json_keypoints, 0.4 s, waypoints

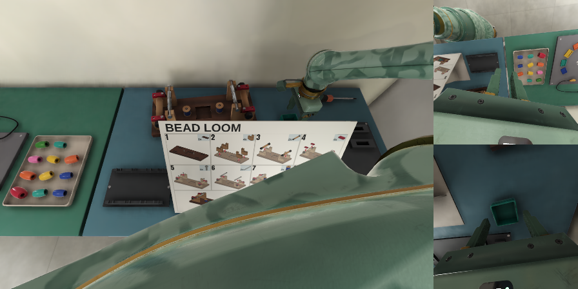R 353 -425 48, 0 1 -100, 96 -28 0, 72. L 343 312 314, -7 0 -100, 66 75 -5, 22. Base. Head -23 63. Camera 97 -25 596, 42 -18 -89, -39 -92 0
{"right": {"points": [352.9, -425.4, 168.0, 308.8, -411.5, 48.2, 396.7, -437.6, 47.9]}, "left": {"points": [351.6, 312.0, 433.7, 357.2, 327.5, 313.0, 329.6, 296.3, 314.9]}, "base": [0.0, 0.0, 0.000], "head": [-0.399, 1.100]}

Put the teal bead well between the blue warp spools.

{"right": {"points": [353.2, -420.9, 139.8, 309.6, -408.8, 19.6, 397.7, -434.1, 20.0]}, "left": {"points": [351.8, 312.0, 433.6, 357.4, 327.6, 312.9, 329.8, 296.4, 314.8]}, "base": [0.0, -0.1, 0.000]}
